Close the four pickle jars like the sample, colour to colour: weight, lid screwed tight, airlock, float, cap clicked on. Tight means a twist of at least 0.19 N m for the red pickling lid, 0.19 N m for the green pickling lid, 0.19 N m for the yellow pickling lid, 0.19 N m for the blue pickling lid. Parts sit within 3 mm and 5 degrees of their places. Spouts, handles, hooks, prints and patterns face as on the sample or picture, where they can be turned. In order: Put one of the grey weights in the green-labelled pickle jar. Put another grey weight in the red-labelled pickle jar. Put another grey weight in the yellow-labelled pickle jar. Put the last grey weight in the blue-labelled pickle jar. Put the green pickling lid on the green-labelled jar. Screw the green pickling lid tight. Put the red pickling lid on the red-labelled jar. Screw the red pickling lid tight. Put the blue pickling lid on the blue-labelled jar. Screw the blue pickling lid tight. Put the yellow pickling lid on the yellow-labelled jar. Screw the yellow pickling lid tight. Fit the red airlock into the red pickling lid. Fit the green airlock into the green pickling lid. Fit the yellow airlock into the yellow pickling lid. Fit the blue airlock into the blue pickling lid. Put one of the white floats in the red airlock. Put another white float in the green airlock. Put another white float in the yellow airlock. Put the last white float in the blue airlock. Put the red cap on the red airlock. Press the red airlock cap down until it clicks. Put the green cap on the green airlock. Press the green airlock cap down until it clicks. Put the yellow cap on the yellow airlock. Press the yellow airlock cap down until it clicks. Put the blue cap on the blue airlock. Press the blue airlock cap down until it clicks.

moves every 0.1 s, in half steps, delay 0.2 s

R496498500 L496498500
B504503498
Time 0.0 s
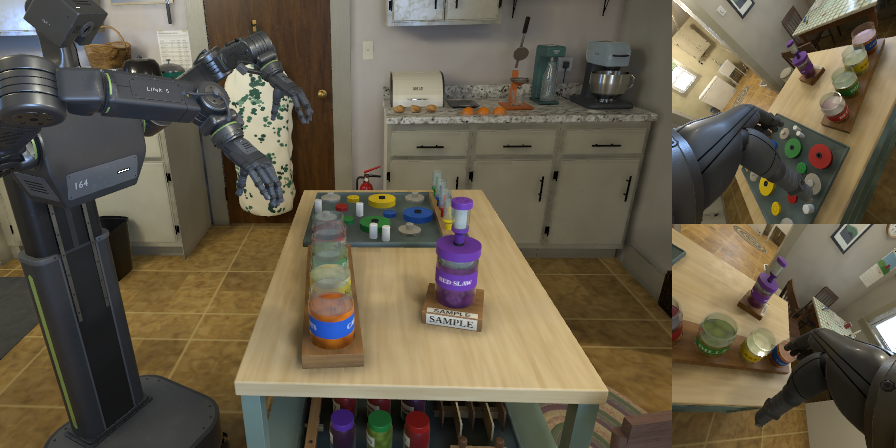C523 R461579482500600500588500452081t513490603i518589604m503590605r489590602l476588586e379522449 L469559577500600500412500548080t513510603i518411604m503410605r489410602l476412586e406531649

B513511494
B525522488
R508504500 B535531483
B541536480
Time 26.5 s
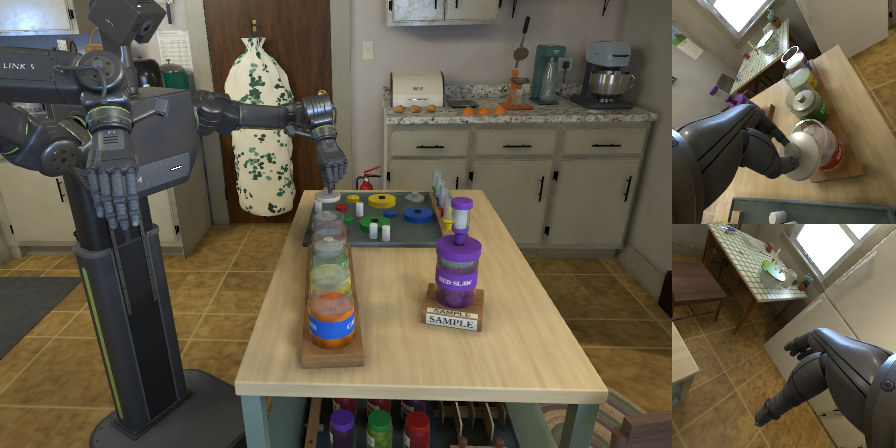C523 R423561421500600500531500405081t513490603i518589604m503590605r489590602l476588586e339514435 L494595536499600500464499593008t513477604i513448605m506463553r491464547l481464542e472572628

hold
hold
hold
hold
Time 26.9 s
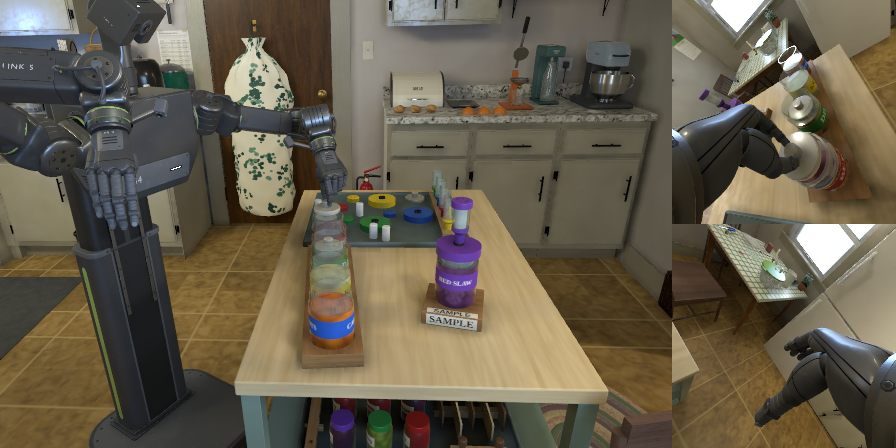C523 R423561421500600500531500405081t513490603i518589604m503590605r489590602l476588586e339514435 L494600529500600501464499593008t513477604i513448605m506463553r491464547l481464542e475574623

hold
hold
hold
hold
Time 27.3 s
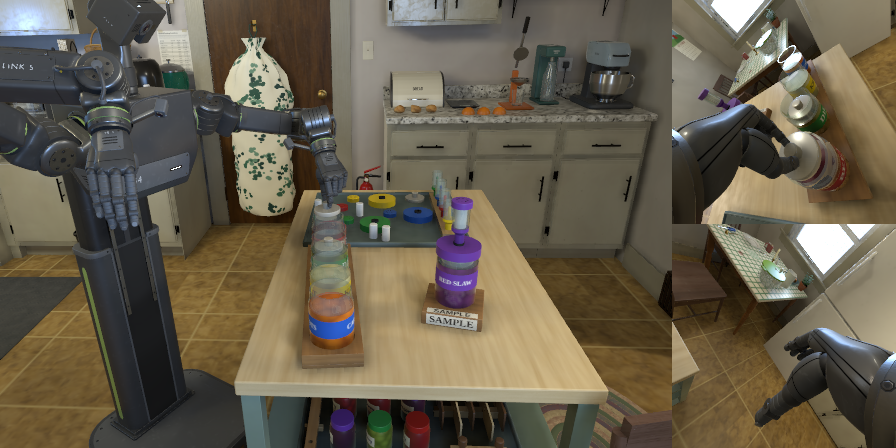C523 R423561421500600500531500405081t513490603i518589604m503590605r489590602l476588586e339514435 L494601529500600500464500593008t513477604i513448605m506463553r491464547l481464542e475574623

L498498502
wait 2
L500506500
L502514498
L502522498
L502528498
L500534500
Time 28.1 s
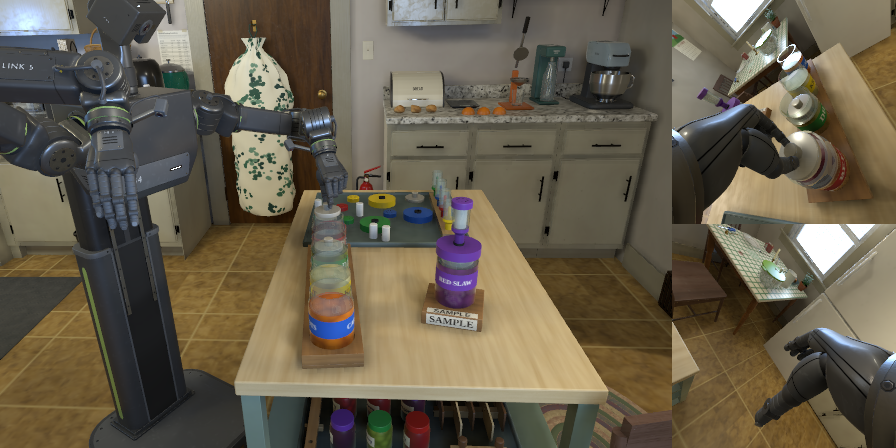C523 R423561421500600500531500405081t513490603i518589604m503590605r489590602l476588586e339514435 L494602529500600500464500593008t513477604i513448605m506463553r491464547l481464542e475575623

L500536500
L498538502
L498534502
L498524502
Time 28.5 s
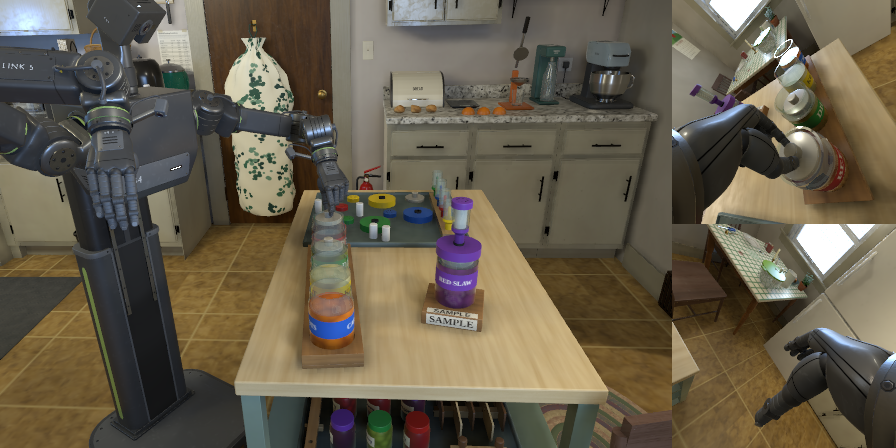C523 R423561421500600500531500405081t513490603i518589604m503590605r489590602l476588586e339514435 L495607529500600500464500593008t513477604i513448605m506463553r491464547l481464542e474576623

hold
hold
hold
hold
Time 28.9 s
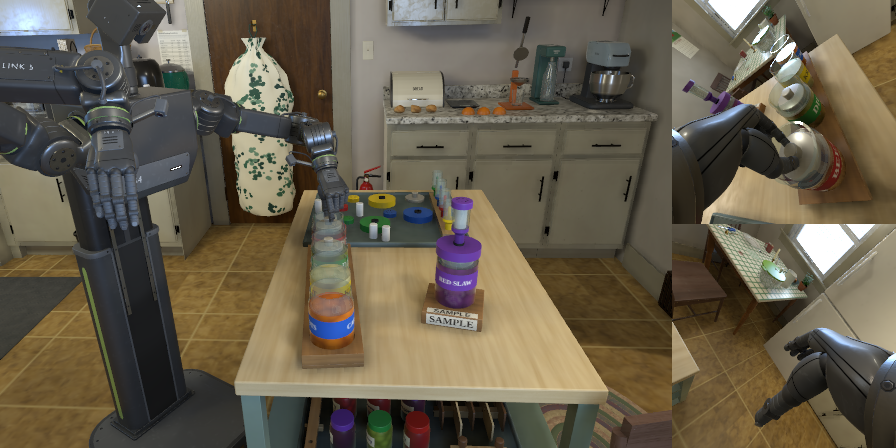C523 R423561421500600500531500405081t513490603i518589604m503590605r489590602l476588586e339514435 L495611529500600500464500593008t513477604i513448605m506463553r491464547l481464542e473578623

Lt501486496i502513496
L498498500500504500500t501495499i501504499
Lt500501500i500499500
Lt500502500
Lt500502500i500499500
